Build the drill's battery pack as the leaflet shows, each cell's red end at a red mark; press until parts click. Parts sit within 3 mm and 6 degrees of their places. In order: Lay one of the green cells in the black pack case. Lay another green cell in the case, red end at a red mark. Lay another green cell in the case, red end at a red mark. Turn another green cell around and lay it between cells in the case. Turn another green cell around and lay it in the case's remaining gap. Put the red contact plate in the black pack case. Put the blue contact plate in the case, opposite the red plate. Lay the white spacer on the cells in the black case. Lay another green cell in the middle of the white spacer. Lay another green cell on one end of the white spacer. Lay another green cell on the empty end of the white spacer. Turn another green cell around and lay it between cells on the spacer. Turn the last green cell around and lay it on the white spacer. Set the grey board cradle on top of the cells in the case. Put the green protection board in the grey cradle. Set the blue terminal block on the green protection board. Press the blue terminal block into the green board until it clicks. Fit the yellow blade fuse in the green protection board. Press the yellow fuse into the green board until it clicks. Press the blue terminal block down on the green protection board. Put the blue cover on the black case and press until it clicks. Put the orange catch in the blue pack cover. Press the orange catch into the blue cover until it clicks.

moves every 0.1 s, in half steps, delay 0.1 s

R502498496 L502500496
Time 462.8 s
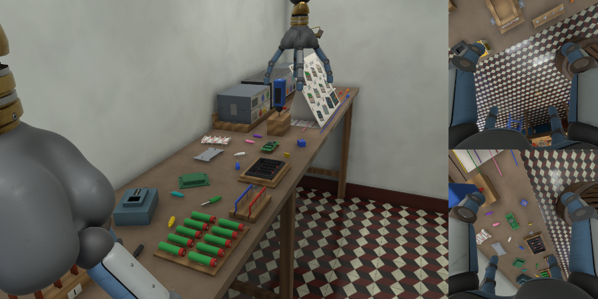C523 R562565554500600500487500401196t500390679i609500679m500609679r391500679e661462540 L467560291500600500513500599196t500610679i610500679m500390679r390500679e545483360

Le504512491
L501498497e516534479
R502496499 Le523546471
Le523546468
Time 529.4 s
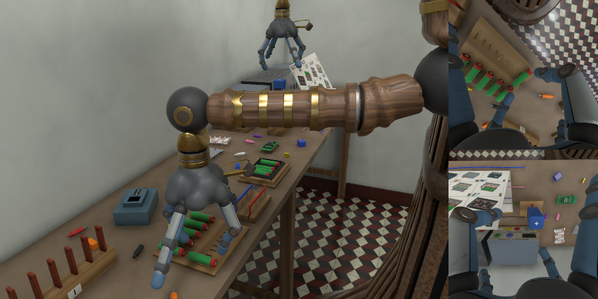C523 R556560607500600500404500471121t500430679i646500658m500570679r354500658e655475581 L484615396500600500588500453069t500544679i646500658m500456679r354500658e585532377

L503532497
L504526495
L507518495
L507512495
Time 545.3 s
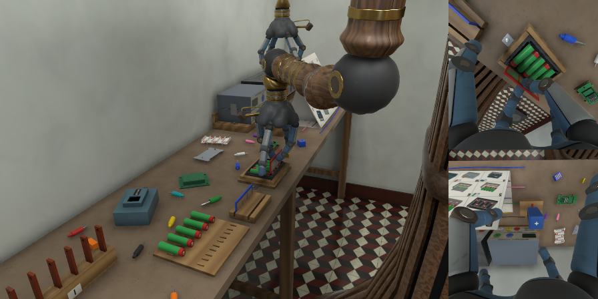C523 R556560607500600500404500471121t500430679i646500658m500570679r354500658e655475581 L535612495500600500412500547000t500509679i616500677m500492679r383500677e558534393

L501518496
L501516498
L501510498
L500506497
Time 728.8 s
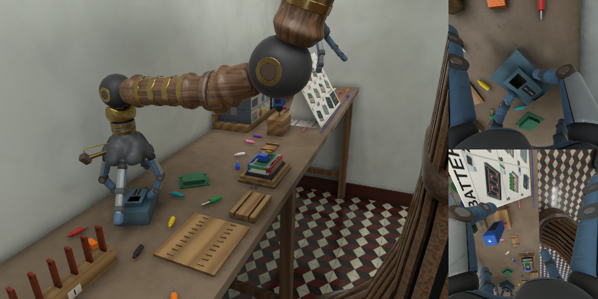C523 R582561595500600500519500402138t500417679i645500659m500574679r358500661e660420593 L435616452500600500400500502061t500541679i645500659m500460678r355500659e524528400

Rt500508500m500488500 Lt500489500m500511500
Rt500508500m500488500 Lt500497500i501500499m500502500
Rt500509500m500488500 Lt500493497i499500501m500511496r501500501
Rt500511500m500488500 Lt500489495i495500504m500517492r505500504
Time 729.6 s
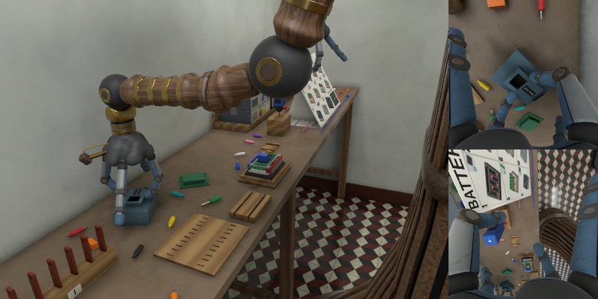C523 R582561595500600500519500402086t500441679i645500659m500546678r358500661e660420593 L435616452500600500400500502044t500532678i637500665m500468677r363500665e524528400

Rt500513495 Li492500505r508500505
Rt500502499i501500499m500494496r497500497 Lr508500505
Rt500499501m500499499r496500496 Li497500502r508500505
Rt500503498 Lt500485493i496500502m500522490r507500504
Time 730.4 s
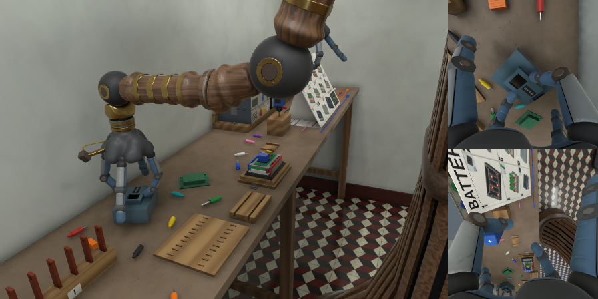C523 R582561595500600500519500402060t500459675i643500660m500538672r356500659e660420593 L434613452500600501400500502043t500531678i625500673m500469677r379500675e525528400

R503498497 L549414522500510500500i498500501m500544471r503500501
L570428535498512499500i497500501r503500501
L586450540500512497500
L592464545500514497500
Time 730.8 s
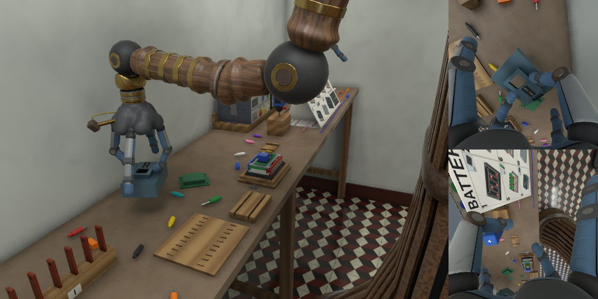C523 R582561595500600500519500402063t500458673i643500660m500541673r355500659e660420593 L444596457499600500400499508043t500531677i622500675m500469677r383500676e532530398

L595476548500514497500t500470482i496500502
L597482549500514500500
L600488549500516500500
L600492549500516497500
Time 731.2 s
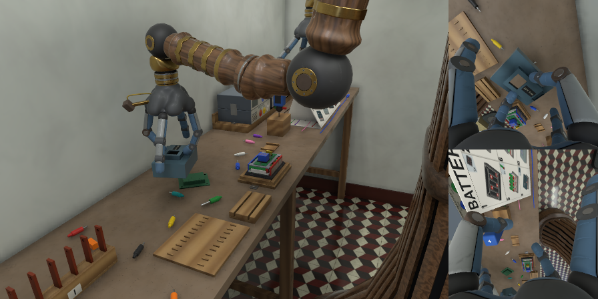C523 R582561595500600500518500402063t500458673i643500660m500541673r355500659e660420593 L465590467499600500402499518043t500531677i618500676m500469677r384500677e542533397

L598494548500516497500
L597496546501516498500
L598498548501516498500
L598498548501514498500
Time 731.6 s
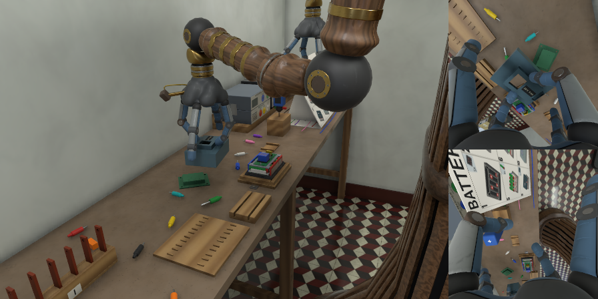C523 R582561595500600500519500402063t500458673i643500660m500541673r355500659e660420593 L484588477499600500404499529043t500531677i617500677m500469677r384500677e548534395

L595500548501514498500
L595504548501514498500
L594506547501512498500
L589508543501510498500
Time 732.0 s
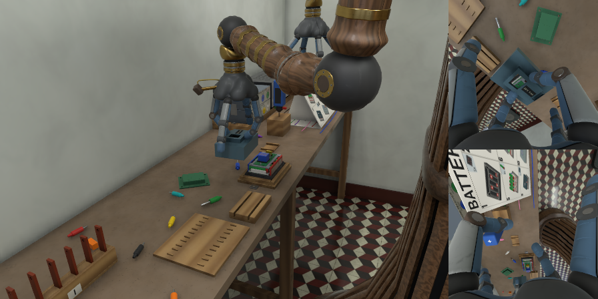C523 R582561595500600500519500402063t500458673i643500660m500541673r355500659e660420593 L508589490500600500408500540043t500531677i617500677m500469677r384500677e552534396

L576512534500508500500
L558514527500506500500
L537514518
L521512507
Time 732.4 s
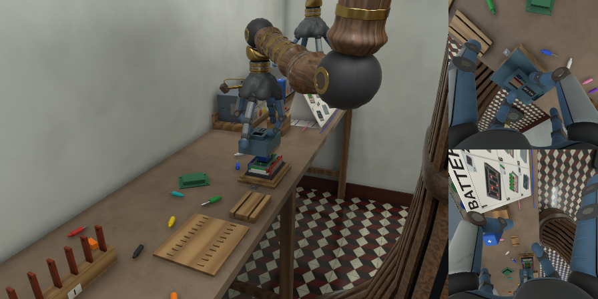C523 R582561595500600500519500402063t500458673i643500660m500541673r355500659e660420593 L525592498499600500411500546043t500531677i617500677m500469677r384500677e552534398

L510508500
L504502498501502498500
hold
hold
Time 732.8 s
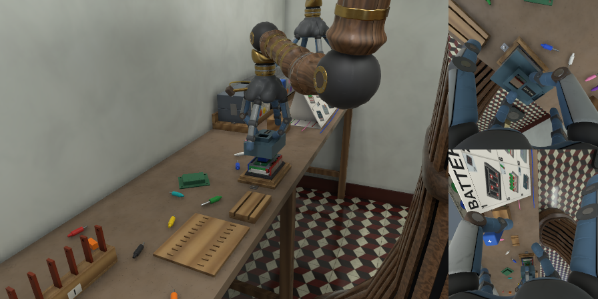C523 R582561595500600500519500402063t500458673i643500660m500541673r355500659e660420593 L527594500500600500412500547043t500531677i617500677m500469677r384500677e553534399

hold
hold
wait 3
L501506496501498498500
L499516494501498496500
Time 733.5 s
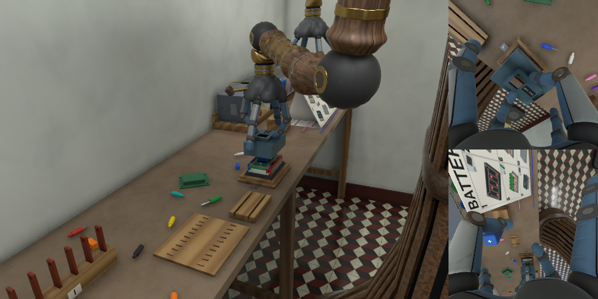C523 R582561595500600500519500402063t500458673i643500660m500541673r355500659e660420593 L527594500500600500412500547043t500531677i617500677m500469677r384500677e553534399

L499524494
L500530497
L500534497
L500532497
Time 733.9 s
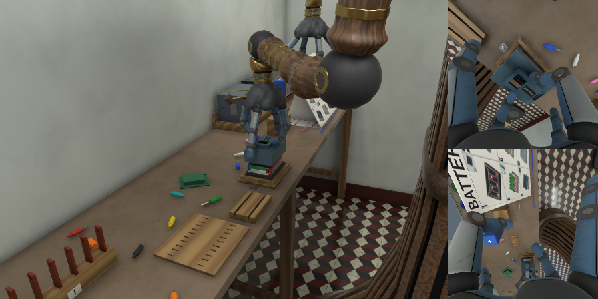C523 R582561595500600500519500402063t500458673i643500660m500541673r355500659e660420593 L527600499502600500411502546043t500531677i617500677m500469677r384500677e553534398

L500532497
L501530498
L501522498
L501514496
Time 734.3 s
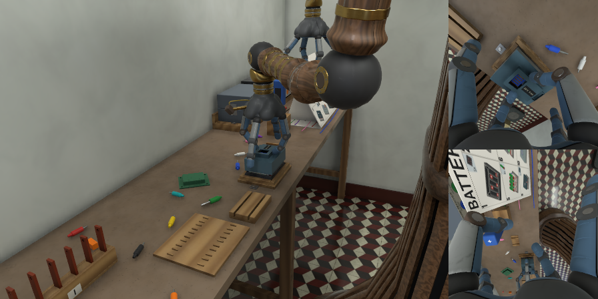C523 R582561595500600500519500402063t500458673i643500660m500541673r355500659e660420593 L527608500502600500411502546043t500531677i617500677m500469677r384500677e553534398

hold
L501500498
L501500498
hold
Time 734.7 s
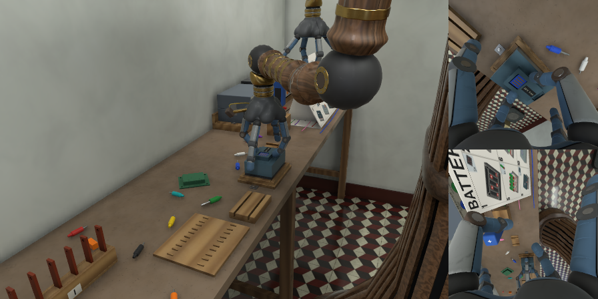C523 R582561595500600500519500402063t500458673i643500660m500541673r355500659e660420593 L527609500502600501411501546043t500531677i617500677m500469677r384500677e553534398

hold
L501498496i499500500m499545469
L499498494
L499502494
L501506496
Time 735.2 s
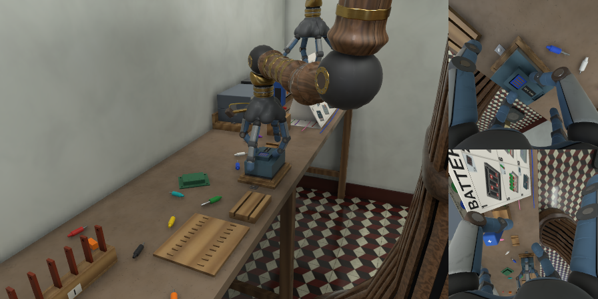C523 R582561595500600500519500402063t500458673i643500660m500541673r355500659e660420593 L527609499502600501411501546043t500531677i616500677m500469677r384500677e553534398

L501510496
L501516496
L501522496
L501528496t500469481m500545469
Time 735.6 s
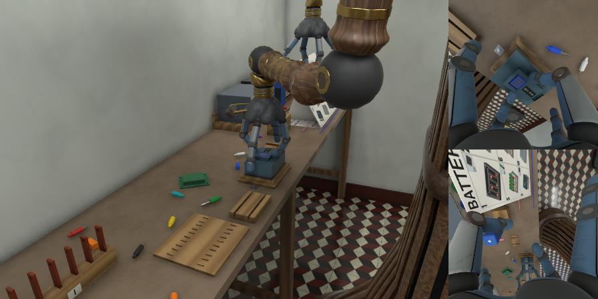C523 R582561595500600500519500402063t500458673i643500660m500541673r355500659e660420593 L527610499501600501411501546043t500530677i616500677m500468677r384500677e553534398

L501530496
L502534494
hold
hold
L504520493
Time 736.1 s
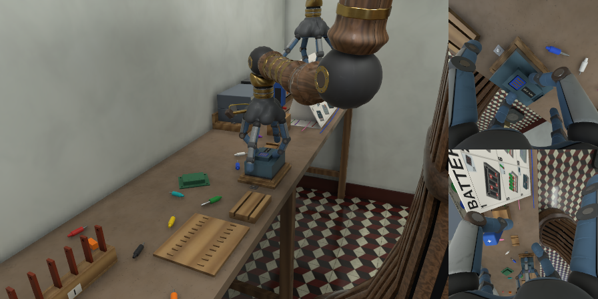C523 R582561595500600500519500402063t500458673i643500660m500541673r355500659e660421593 L527610500501600501411501546043t500529676i616500677m500467676r384500677e552533399

L504510493
L504500493
L502492494
L502492494
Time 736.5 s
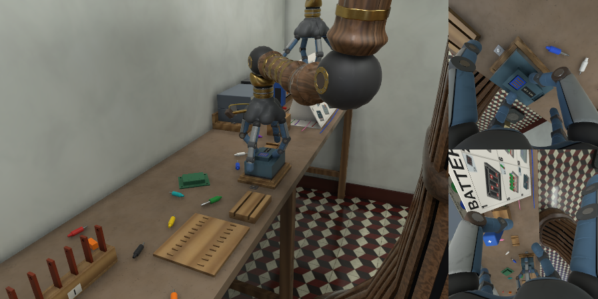C523 R582561595500600500519500402063t500458673i643500660m500541673r355500659e660421593 L527610500502600501411501546043t500530676i616500677m500467677r384500677e553534398

hold
hold
L501494496
hold
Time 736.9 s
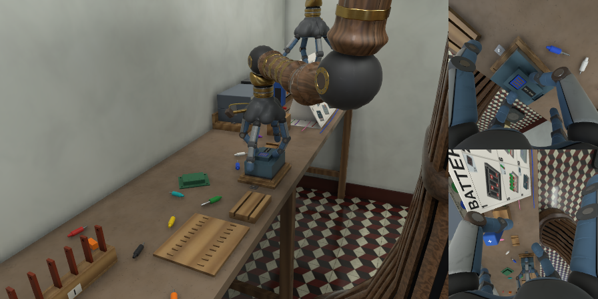C523 R582560595500600500519500402063t500458673i643500660m500541673r355500659e660420593 L527609499502600501411501546043t500530677i616500677m499468677r384500677e553534398

L501496496
L501498496
hold
L501498496t500476487m501535480
Lt500491496m500513495
L501498496t500501500m501500500
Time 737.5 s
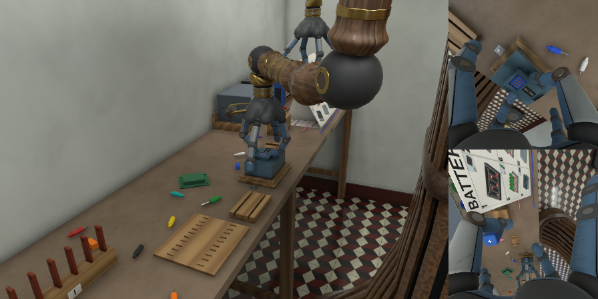C523 R582561595500600500519500402063t500458673i643500660m500541673r355500659e660420593 L527609499502600501411501546044t500531677i616500677m499467678r384500677e553534398

Lt500501500m500499500
Lt500501499m500498499
Lt500501499m500498499
Lt500505500i506500497m500495500r495500497
Lt500507501i516500491m501494501r484500491
Lt500507502i517500491r483500490
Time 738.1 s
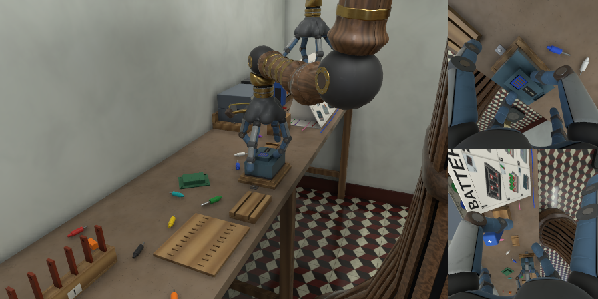C523 R582561595500600500519500402063t500458673i643500660m500541673r355500659e660420593 L527609499502600501411502546050t500534677i616500677m499465677r384500677e553534398

Lt500507502i516500490m501497501r479500487
Lt500506502i515500490m500498501r484500489
Lt500506502i512500490r489500492
Li509500493r494500495
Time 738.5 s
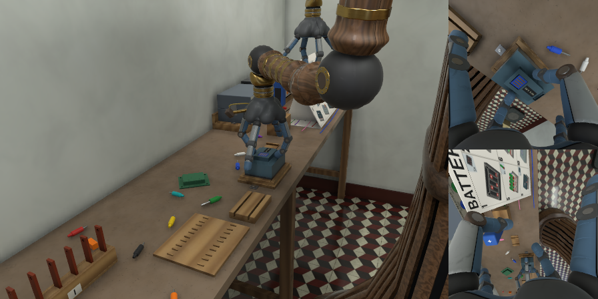C523 R582561595500600500519500402063t500458673i643500660m500541673r355500659e660420593 L527609499502600501411501546062t500541678i637500665m500460678r360500663e553534398

Lm500499500
Li502500498
L500498497
L500488497i500500499
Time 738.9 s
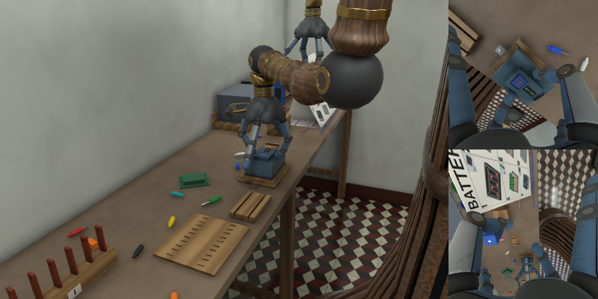C523 R582561595500600500519500402063t500458673i643500660m500541673r355500659e660420593 L527609499502600501411501546064t500542678i646500658m500459679r355500658e553534398

L497474495501498498500t500499500i503500497m500502500
L477460481500488500500t500490499m500508500
L454458462500474500500t500494499m500501500
L433470447500462500500t500490496i503500498m500513495r503500502
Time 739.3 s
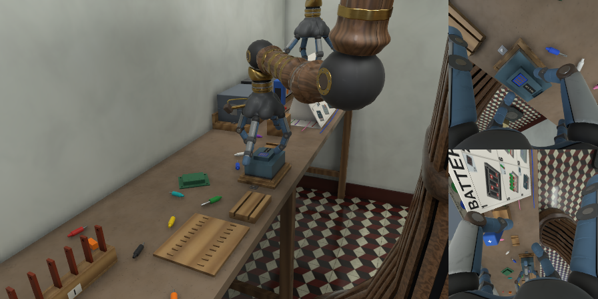C523 R582561595500600500519500402063t500458673i643500660m500541673r355500659e660420593 L525604497502600501410501543062t500542679i641500662m500460679r355500658e554534396

L422484438498454499500t500498500i504500496m500502500r499500499
L416490435497446500500t500497501m500503501r499500499
L417494434497440500500m500499503
L416496435497436500500t500496501m500503501
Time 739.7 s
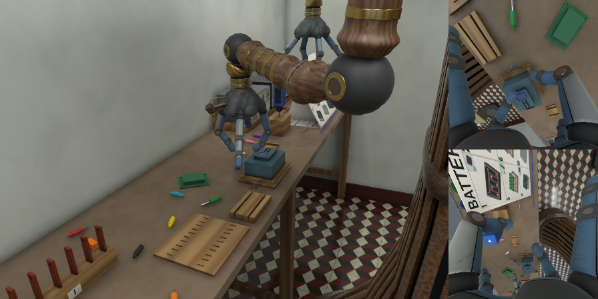C523 R582560595500600500519500402063t500458673i643500660m500541673r355500659e660420593 L508599485502600501400502509049t500535678i644500659m500466678r355500658e555534392

L414496434497432500500t500489495i498500502m500515493r502500502
L414498434499428502500t500477488i495500505m500533482r507500506
L417498434499426502500t500501501i501500500m500499501r499500500
L419500435497424500500
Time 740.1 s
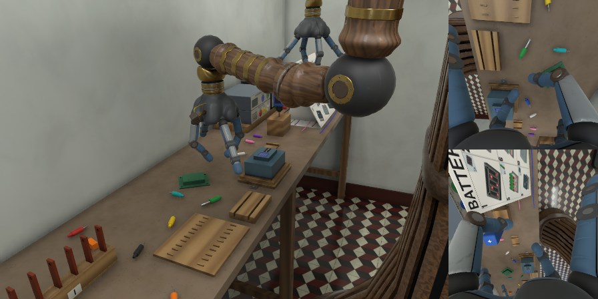C523 R582561595500600500519500402063t500458673i643500660m500541673r355500659e660420593 L492599473502600501407502465033t500527676i645500658m500474676r355500658e555535390

L416500435497424500500t500513507
L414500434499422502500i502500498
L416502435499420502500m500497501
L419504435497422500500
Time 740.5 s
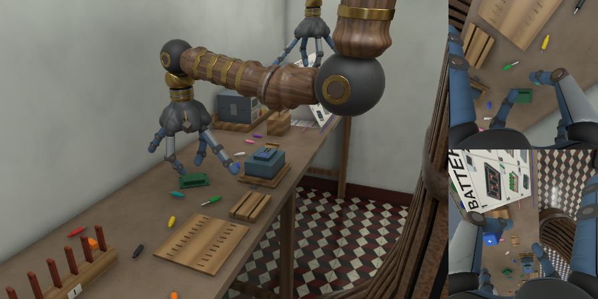C523 R582561595500600500519500402063t500458673i643500660m500541673r355500659e660420593 L470599457501600501449502414041t500531679i644500659m500470679r354500658e550534390

L416502435499422502500i503500497
L417504434499424502500
L417506434499426502500
L416510435499428502500
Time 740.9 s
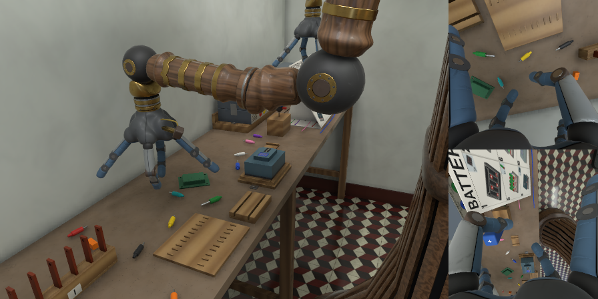C523 R582561595500600500519500402063t500458673i643500660m500541673r355500659e660420593 L452600443501600501507501400042t500531679i644500660m500469679r354500658e542533392

L416512435500432500500
L417516437500436500500
L420520436499440502500
L426528442499448502500
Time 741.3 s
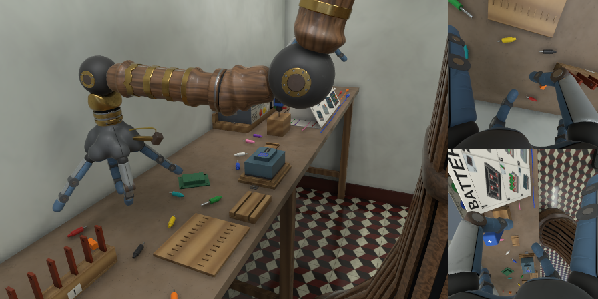C523 R582561595500600500519500402063t500458673i643500660m500541673r355500659e660420593 L433603429502600501557500418042t500531679i644500660m500469679r354500657e530530394

L433534447499456502500
L448538459499468504500
L466538472499478504500
L484530484499486502500
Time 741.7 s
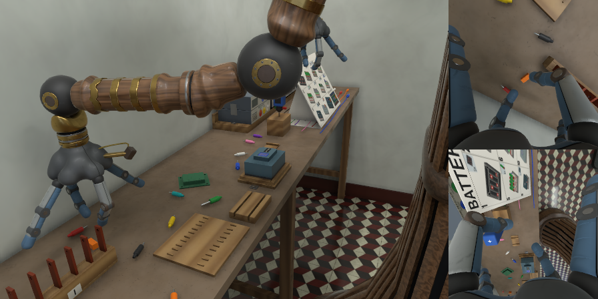C523 R582561595500600500519500402063t500458673i643500660m500541673r355500659e660420593 L418611418501600501582500442042t500531679i644500660m500469679r354500657e518526396

L494520492499492502500
hold
hold
hold
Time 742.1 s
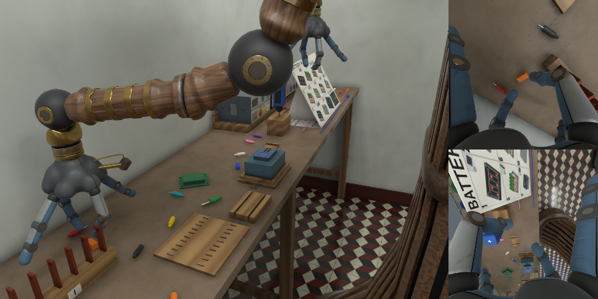C523 R582561595500600500519500402063t500458673i643500660m500541673r355500659e660420593 L415616416501600500586500449042t500531679i644500660m500469679r354500657e516525396

hold
L500500497
hold
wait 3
L501508498
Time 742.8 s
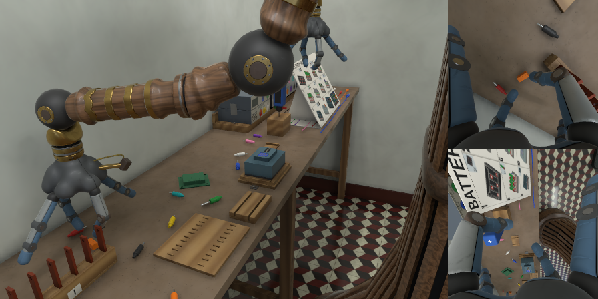C523 R582561595500600500519500402063t500458673i643500660m500541673r355500659e660420593 L415616416500600500586500448042t500531679i644500660m500469679r354500657e516525396

L501520498
L500528497502498501500
L498530499
L501528498
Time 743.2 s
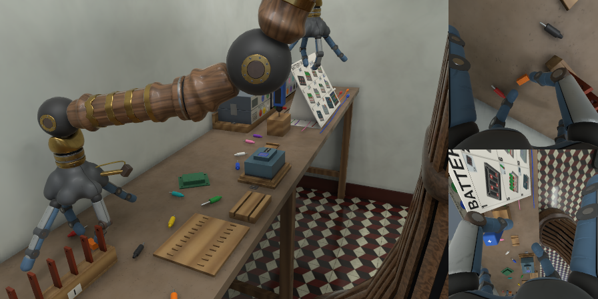C523 R582561595500600500519500402063t500458673i643500660m500541673r355500659e660420593 L415621416500600500586500449042t500531679i644500660m500469679r354500657e515525396

L501522498
L503516497
L500508497
L503504497
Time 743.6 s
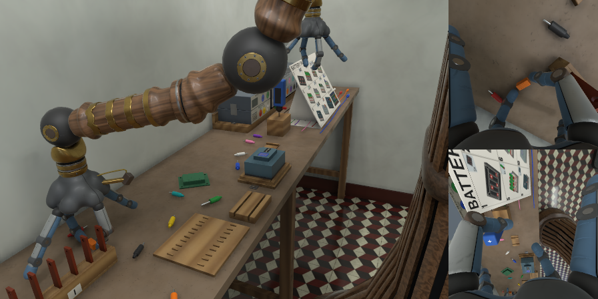C523 R582561595500600500519500402063t500458673i643500660m500541673r355500659e660420593 L415625416500600500586500449042t500531679i644500660m500469679r354500657e513524397

hold
Lt500497500i502500498m500503500
Lt500492500m500508500
Lt500495500m500503500
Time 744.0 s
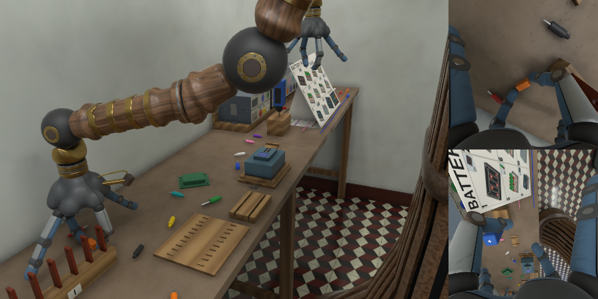C523 R582561595500600500519500402063t500458673i643500660m500541673r355500659e660420593 L415626416500600500586501449040t500530679i643500660m500470679r354500657e513524396

Lt500495498i502500498m500507497r502500502
Lt500492496i498500501m500513494r507500506
Lt500488494i495500504m500518491r508500506
Li493500506r508500506
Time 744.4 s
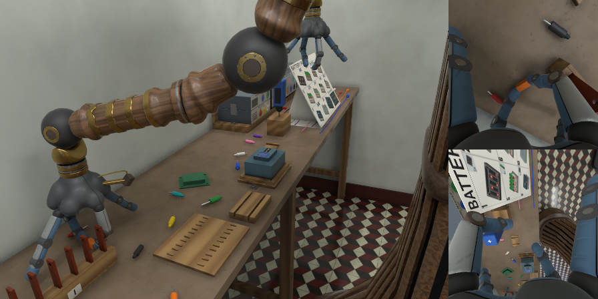C523 R582561595500600500519500402063t500458673i643500660m500541673r355500659e660420593 L415626416500600500586501449026t500523678i639500663m500477677r358500661e513524397

Li494500504r508500506
Li496500503m501514493r508500505
Li496500502r508500505
Li494500503r508500505
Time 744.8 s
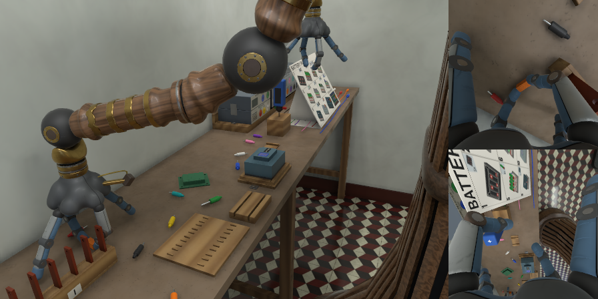C523 R582561595500600500519500402063t500458673i643500660m500541673r355500659e660420593 L415626416500600500586501449025t500523678i632500669m500478677r368500668e513524396

L500496497i496500502r508500505
L500484497i493500504r508500505
L503468500i492500504r509500504
L516442508r508500504
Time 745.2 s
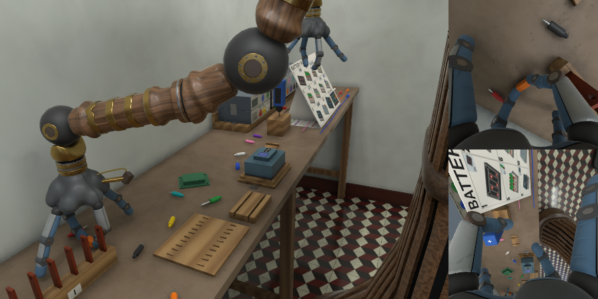C523 R582561595500600500519500402063t500458673i643500660m500541673r355500659e660420593 L415623416500600500586501449025t500523678i625500673m500478677r377500673e514524396

L532420521501498498500
L551424539i495500502r503500502
L566442552498498499500
L576460558498498499500
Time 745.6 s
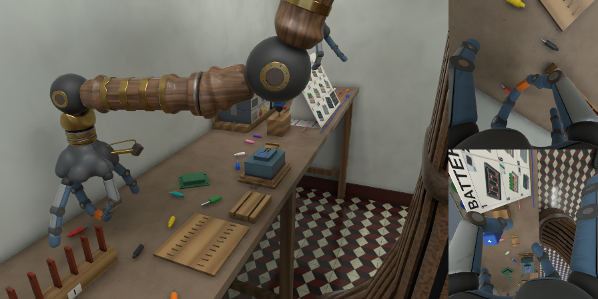C523 R582561595500600500519500402063t500458673i643500660m500541673r355500659e660420593 L423608423499600501587501450025t500523678i618500676m500478677r384500677e523528396

L581470562501498498500
L584478565501496498500
L584482565
L584486565501498498500
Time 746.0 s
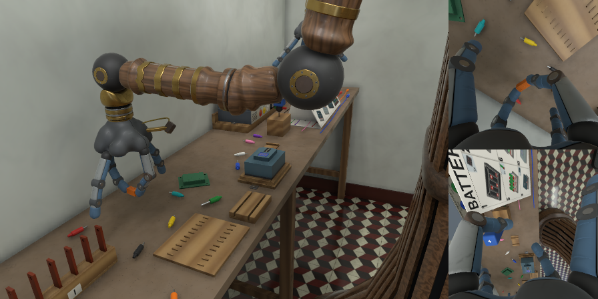C523 R582561595500600500518500402063t500458673i643500660m500541673r355500659e660420593 L439602435499600500588501452025t500523678i616500677m500478677r384500677e536532394

L584490565503496497500
L586492566500496497500
L583494566501496498500
L584496565501496498500
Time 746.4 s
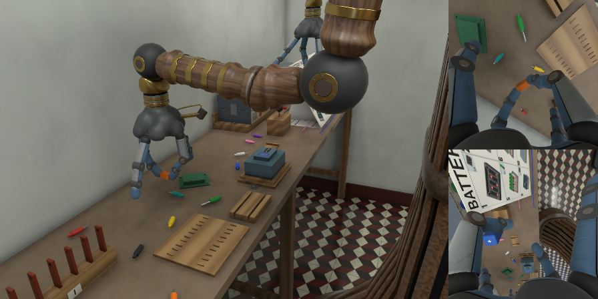C523 R582561595500600500519500402063t500458673i643500660m500541673r355500659e660420593 L459599452499600500589501455025t500523678i616500677m500478677r384500677e545533393

L584496565
L585496563501496498500
L583496563
L583498563501496498500
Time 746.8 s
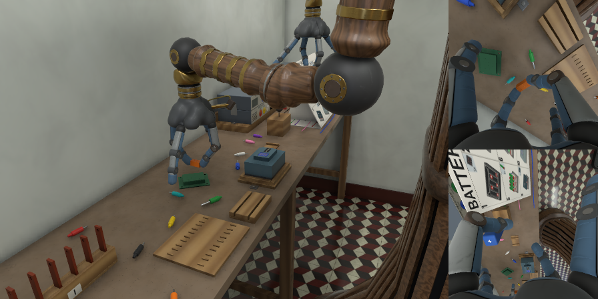C523 R582561595500600500519500402063t500458673i643500660m500541673r355500659e660420593 L478599466499600500591501458025t500523678i616500677m500478677r384500677e551534391

L584500565
L584500565501498498500
L583500563501496498500
L583500563
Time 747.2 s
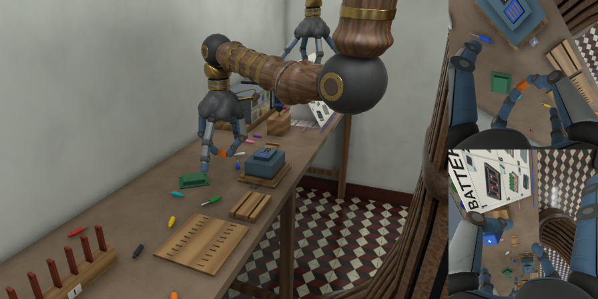C523 R582561595500600500519500402063t500458673i643500660m500541673r355500659e660420593 L496599481500600500592500460025t500523678i616500677m500478677r384500677e553534393

L584500565503498500500
L584502565503496500500
L583506563
L580506561501498498500
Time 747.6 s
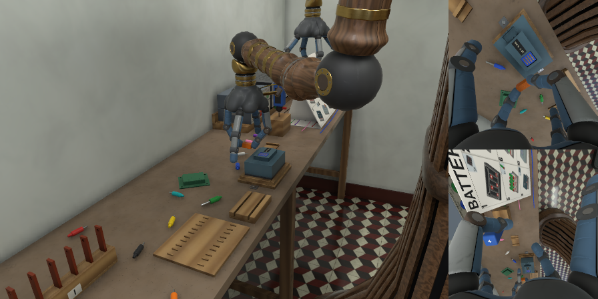C523 R582561595500600500519500402063t500458673i643500660m500541673r355500659e660420593 L515599496499600500593501463025t500523678i616500677m500478677r384500677e552534397

L573508556
L561510545
L547512534
L529512521501498498500
